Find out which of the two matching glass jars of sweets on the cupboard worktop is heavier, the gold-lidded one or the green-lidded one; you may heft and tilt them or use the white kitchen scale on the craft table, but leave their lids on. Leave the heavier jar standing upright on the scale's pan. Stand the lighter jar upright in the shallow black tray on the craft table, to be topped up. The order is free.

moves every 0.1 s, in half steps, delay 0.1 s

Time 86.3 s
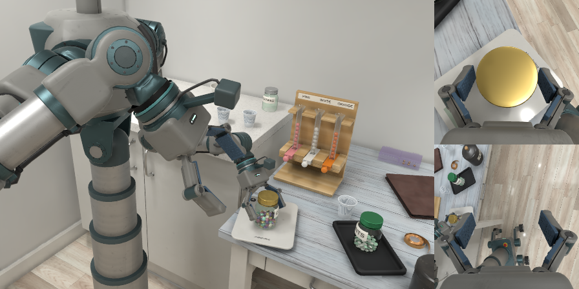C525 R507568364563577505472529408096e414567328 L540659473541571443419500442094e453634546

L489446517
L486422522
L490408527
L503406535
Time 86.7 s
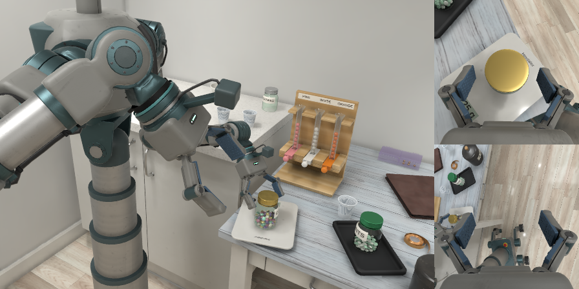C525 R507568364563577505472529408096e414567328 L539648476541571443419500442094e453633549

L516412541e547490516
L520430539500500500500
L515450529
L506472516
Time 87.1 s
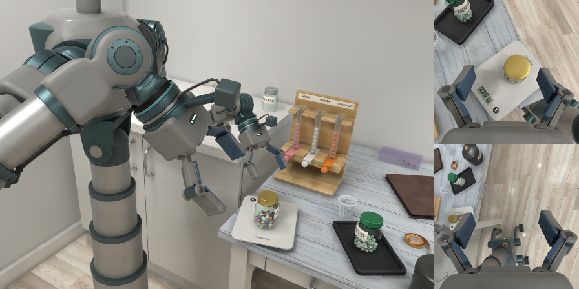C525 R507568364563577505472529408096e414567328 L541630484541571443419500442094e462631553

L503490507
hold
hold
hold
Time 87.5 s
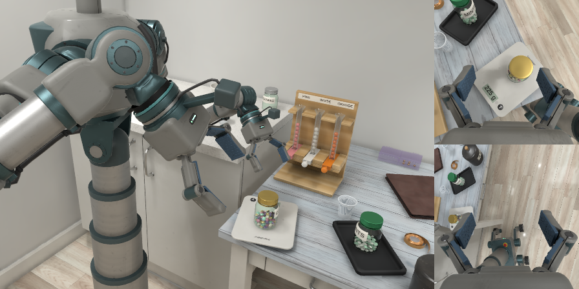C525 R507568364563577505472529408096e414567328 L542627486541571443419500442094e464630554

hold
hold
hold
hold
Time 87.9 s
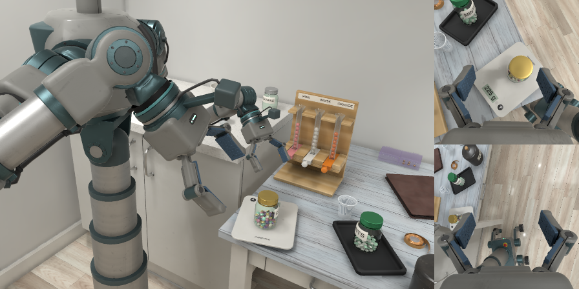C525 R507568364563577505472529408096e414567328 L542627486541571443419500442094e464630554

hold
hold
hold
hold
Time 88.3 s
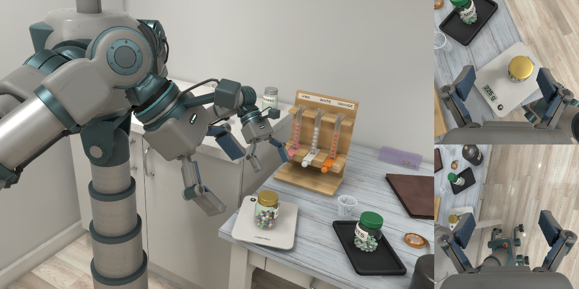C525 R507568364563577505472529408096e414567328 L542627486541571443419500442094e464630554

done
